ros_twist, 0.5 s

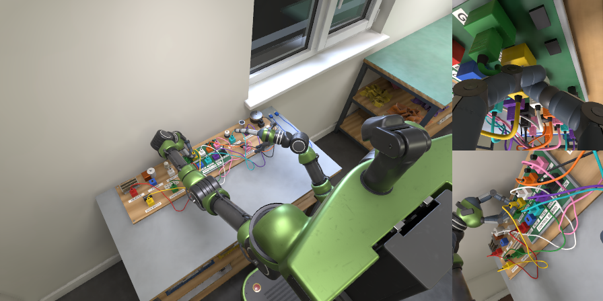R 562 -69 1026, 68 37 -63, -45 -47 -76, 126, tips 0 -75 146, 12 74 146, -12 74 146. L 761 129 870, -23 -43 -87, 86 -50 2, 0, tips 0 3 141, 12 6 140, -12 -19 148. Base. Camera -51 446 1995, 51 -33 -79, -56 -83 -2

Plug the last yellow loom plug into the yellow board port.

right_twist: {linear: {x: 0.000, y: 0.000, z: 0.000}, angular: {x: 0.00, y: 0.00, z: 0.00}}
right_gripper: {position: 0.126}
right_thumb: {thumb_x: 0.000, thumb_y: 0.000, thumb_z: 0.000}
right_index: {index_x: 0.000, index_y: 0.000, index_z: 0.000}
right_middle: {middle_x: 0.000, middle_y: 0.000, middle_z: 0.000}
left_twist: {linear: {x: -0.001, y: -0.004, z: -0.009}, angular: {x: 0.17, y: -0.05, z: 0.00}}
left_gripper: {position: 0.000}
left_thumb: {thumb_x: 0.000, thumb_y: 0.000, thumb_z: 0.000}
left_index: {index_x: 0.000, index_y: 0.000, index_z: 0.000}
left_middle: {middle_x: 0.000, middle_y: 0.000, middle_z: 0.000}
cmd_vel: {linear: {x: 0.000, y: 0.000}, angular: {z: 0.000}}
